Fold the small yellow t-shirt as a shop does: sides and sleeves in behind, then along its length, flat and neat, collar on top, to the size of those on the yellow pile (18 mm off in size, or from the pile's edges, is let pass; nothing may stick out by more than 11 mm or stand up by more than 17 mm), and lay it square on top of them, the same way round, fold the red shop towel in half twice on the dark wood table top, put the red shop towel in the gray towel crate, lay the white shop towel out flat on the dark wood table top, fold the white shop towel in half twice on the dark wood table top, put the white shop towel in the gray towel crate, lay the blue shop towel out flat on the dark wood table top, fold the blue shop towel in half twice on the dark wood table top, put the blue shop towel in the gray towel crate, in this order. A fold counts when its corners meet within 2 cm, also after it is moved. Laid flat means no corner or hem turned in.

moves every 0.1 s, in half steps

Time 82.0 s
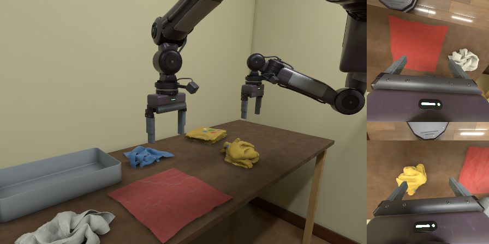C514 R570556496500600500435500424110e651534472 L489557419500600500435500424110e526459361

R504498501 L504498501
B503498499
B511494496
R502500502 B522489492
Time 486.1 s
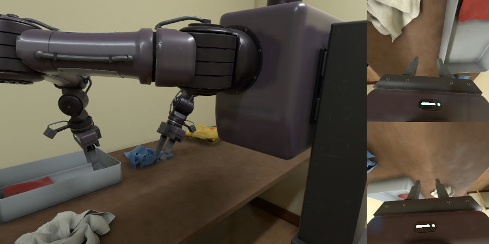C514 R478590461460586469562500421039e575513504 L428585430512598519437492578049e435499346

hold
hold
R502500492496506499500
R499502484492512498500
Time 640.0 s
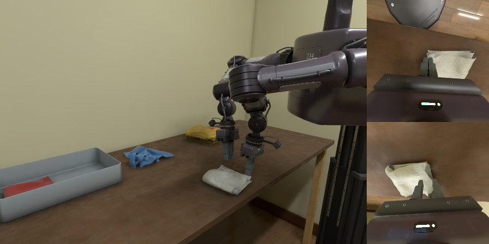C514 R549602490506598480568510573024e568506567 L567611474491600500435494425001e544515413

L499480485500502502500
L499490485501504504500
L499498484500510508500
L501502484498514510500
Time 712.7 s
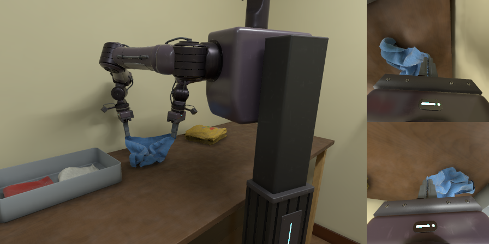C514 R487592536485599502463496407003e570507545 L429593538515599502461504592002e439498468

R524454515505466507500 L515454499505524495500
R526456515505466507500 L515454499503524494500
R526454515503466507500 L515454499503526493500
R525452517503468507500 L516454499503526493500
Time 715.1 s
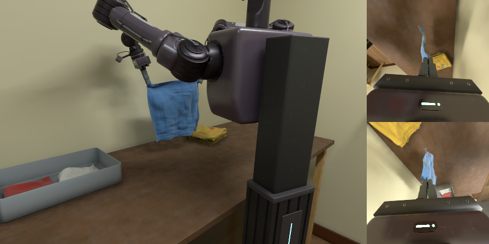C514 R520526568467593485541500409003e612465546 L458527539533593515459500591002e443463452

R519474516500494502500e496478487 L522472502
R511486508 L512486500
R504496501 L504496499500498500500
hold
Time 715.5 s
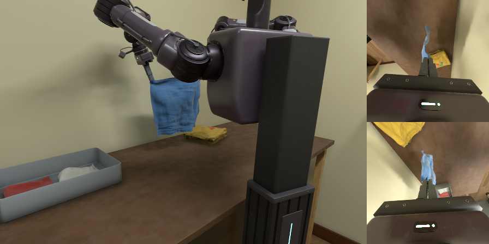C514 R522523570466593483544500410003e613462544 L460524539534593516457500590002e443462451

hold
hold
hold
hold
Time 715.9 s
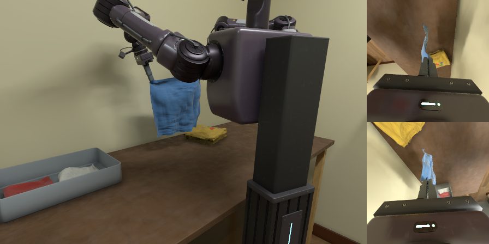C514 R522523570466593483544500410003e613462544 L460524539534593516456500590002e443462451

hold
hold
hold
hold
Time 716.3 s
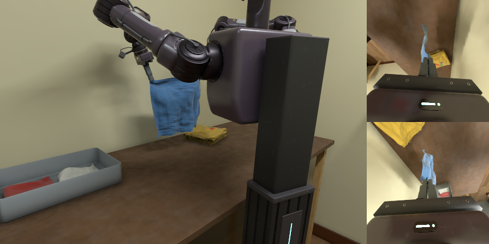C514 R522523570466593483544500410003e613462544 L460524539534593516456500590002e443462451

R502498498500498500500
B500501501
B494501507
R503500496 B483502521
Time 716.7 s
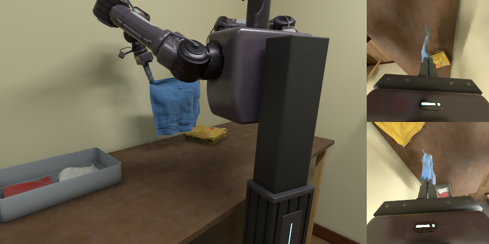C514 R521523570467593483545500411003e612462543 L460524538533593516456501590002e443462449

B469503538
B457504552
B448504561
B446504565
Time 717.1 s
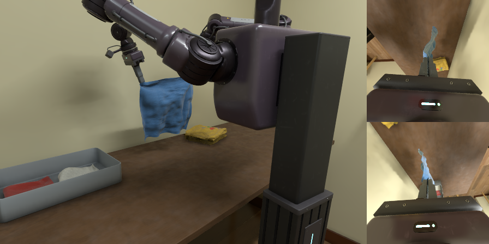C514 R509523546469593478558500418003e604462533 L453524506531593521443500582002e449462415

B448503564
B454503557
B463502545
B476502530
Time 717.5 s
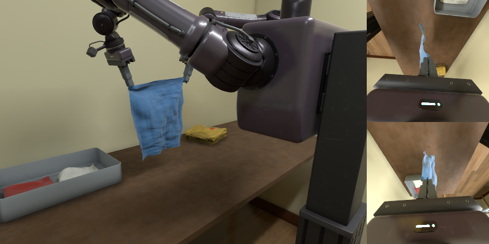C514 R500523515474593474571500429003e594462520 L452524466527593526430500571002e464462378

B490501513
hold
hold
B499500501
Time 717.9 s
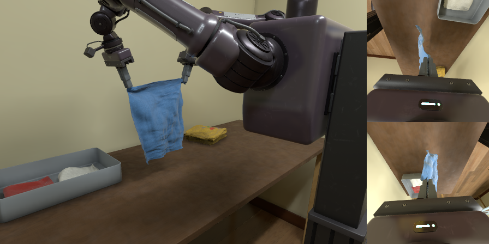C514 R498524513475593473572499431003e592462518 L451524463526593526428501570002e466462374

hold
hold
hold
hold
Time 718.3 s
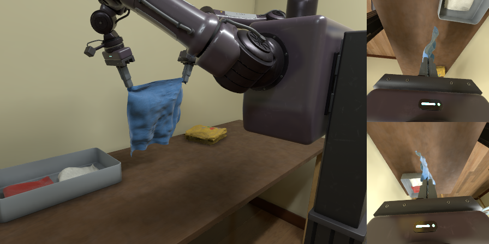C514 R499522511474593473573500431003e593462518 L452523460526593527428500569002e466462372

hold
hold
hold
hold
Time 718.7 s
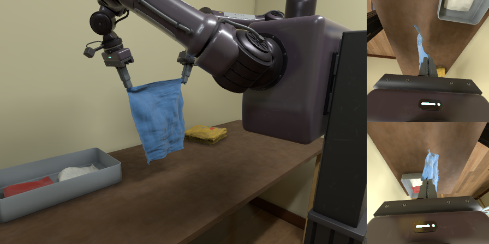C514 R499523512475593472573499431003e593462518 L452524461526593526428501569002e466462373

hold
hold
hold
hold
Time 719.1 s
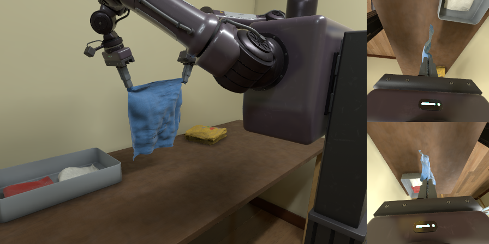C514 R499523511474593473573500431003e593462518 L452524461526593527428500569002e466462373

hold
hold
hold
hold
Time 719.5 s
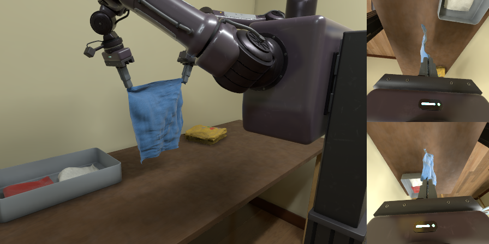C514 R499523511474593473573500431003e593462518 L452524461526593526428500569002e466462372

hold
hold
hold
hold
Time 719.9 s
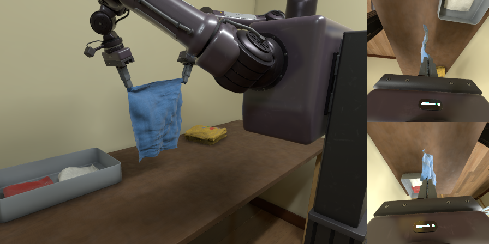C514 R499523511474593473573500431003e593462518 L452524461526593527428500569002e466462373

hold
hold
hold
hold
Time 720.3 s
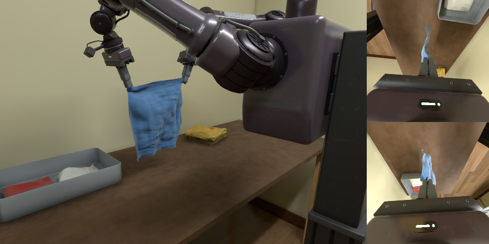C514 R499523511474593473573500431003e593462518 L452524461526593527428500569002e466462373

hold
hold
hold
hold
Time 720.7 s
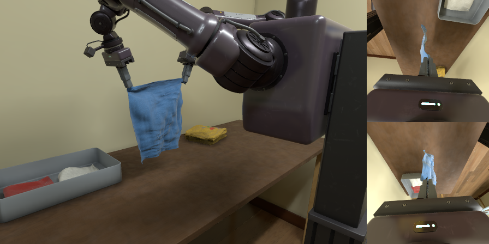C514 R499523511474593473573500431003e593462518 L452524461526593527428500569002e466462373

hold
hold
hold
hold
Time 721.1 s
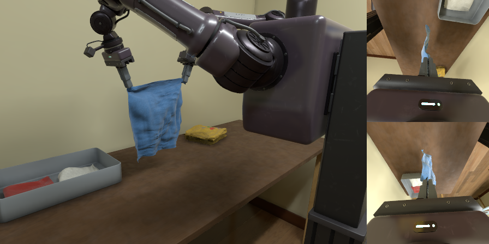C514 R499523511474593473573500431003e593462518 L452524461526593527428500569002e466462373

hold
hold
hold
hold
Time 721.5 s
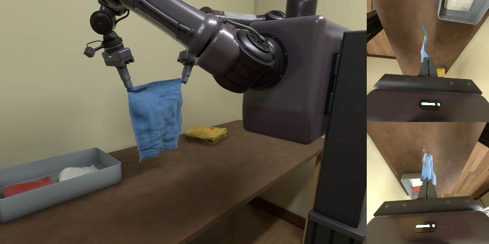C514 R499523511474593473573500431003e593462518 L452524461526593527428500569002e466462373

hold
hold
hold
hold
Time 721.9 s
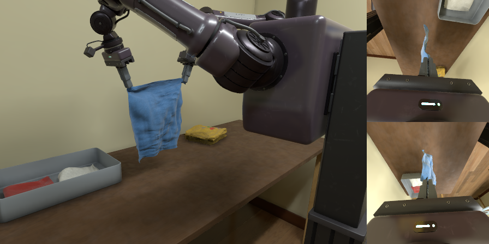C514 R499523511474593473573500431003e593462518 L452524461526593527428500569002e466462373

hold
hold
R504498513 L502498513
R503500527 L501500529
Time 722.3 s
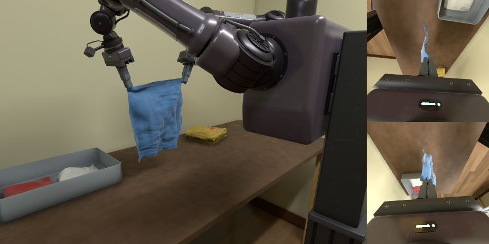C514 R499523512474593473573500431003e593462518 L452524462526593527428500569002e466462374

R502502541 L500502543
R502506551 L500504553
R504508552500502500500 L500506551
R506510544 L500506545
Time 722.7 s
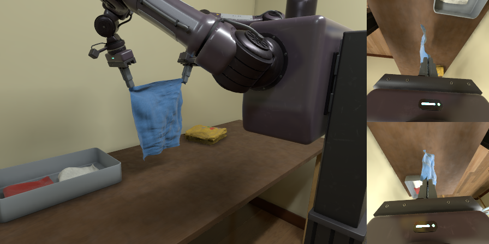C514 R499524523474593473572499431003e591462517 L451525473526593526428501570002e467462384

R508512534 L501508537
R507514528 L503512529
R504516521 L502514519
R504518513 L502514511502500500500
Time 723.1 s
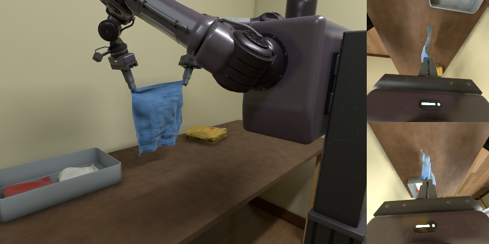C514 R500528530474593473572500431003e589464518 L451528480526593526428500569002e468463391

R505522505502502502500 L501520504
R506526499504502503500 L501526496502500502500
R507534495504500503500 L505534493503500505500
R509540494504500503500 L506540491503500505500
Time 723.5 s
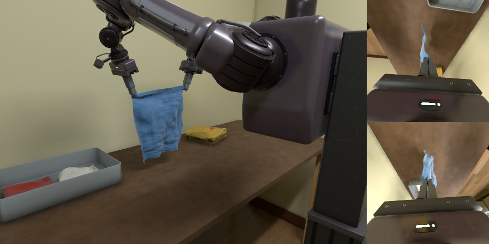C514 R500534531473593474572502430003e592467521 L451534480525593528428498570002e465467389

R512546492503500505500 L506546489503500505500
R512548492503500505500 L509550485503500505500
R516550489505500505500e522522514 L514550482505500505500e487522473
R521550484509500508500e532522514 L516550479507500507500
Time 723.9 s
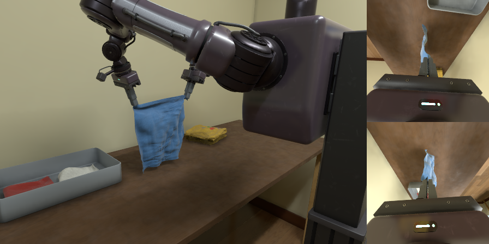C514 R502545529470592477571506430003e598472524 L453545478522593531429494570002e462472383

R529550475509500508500e540526516 L524550472508498510500
R534552470509500508500e542528514 L531552467508498510500
R537554466509500508500e542530512 L534556464508500510500
R537556464509500508500e543530510 L536556462507500507500
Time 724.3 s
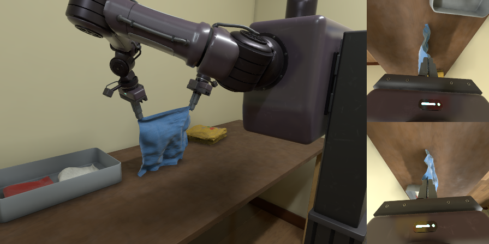C514 R509556523464592483571515431003e608478527 L459556472516592537429485569002e459478373

R537554464508500510500e541530508 L536554462507500507500
R539554465508500510500e542530506 L536554462508500510500
R539554467508500510500e536528503 L536554462510500510500
R537548468509500508500 L534550464508500510500
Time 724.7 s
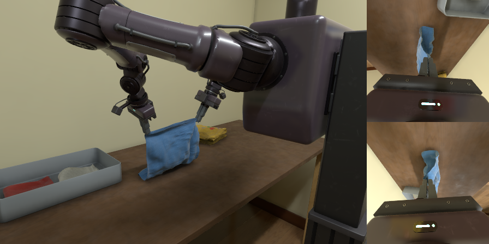C514 R516568515457590489569524432003e618485529 L467568465511590543431476568002e459484363

R525530478507500505500 L521530476505498507500
hold
hold
hold
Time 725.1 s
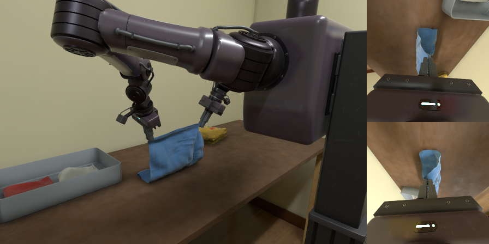C514 R519572512455589491569528433003e621487529 L469572462508589545431473567002e459487360

hold
R519520485504500503500 L516520481503500505500
R534542470509500508500 L533542466508500510500
R542552461510500510500 L541552459510500512500e504542460
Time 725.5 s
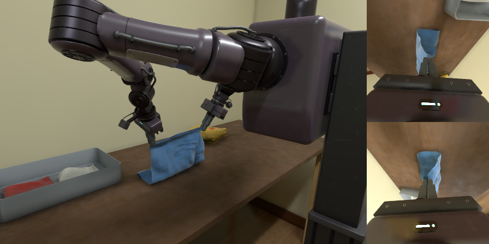C514 R522577510453588493568532434003e624490529 L473577459505588547432469566002e459489356

R542550461510500510500e535544497 L539550459510500512500e506544460
R542552461510500510500e538546495 L538550461510500510500e510542461
R540550463510500510500e538546491 L538550462508500510500e512546461
R540548463510500510500e539546489 L538550461508500510500e516544460
